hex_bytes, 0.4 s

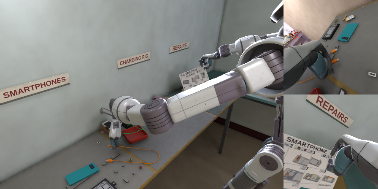R 570 542 1688, -16 96 21, -47 -26 85, 4, tips 24 41 133, 27 76 136, 9 54 93. L -156 788 899, 0 100 -1, -10 1 99, 0, tips 24 -49 133, 28 -67 134, 9 -56 79. Base. Camera 825, 0 44 90, 100 0 0

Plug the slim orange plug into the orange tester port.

800800800800800800F768008008008008008008008008007A07F4771800800800FF5800800800800800800800800800800800800
